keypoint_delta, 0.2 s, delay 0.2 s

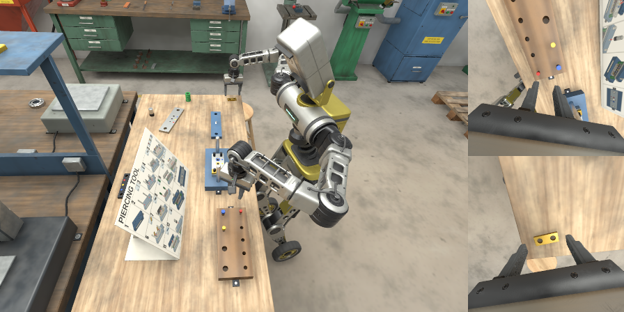R 37 867 1358, 0 100 -1, -99 -1 -17, 76. L 47 746 519, 0 100 -1, -90 0 44, 29. Base. Camera 921, 4 73 69, 100 -5 0

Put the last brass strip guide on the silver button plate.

R501507512499501502499500502 L500499500 B500500500
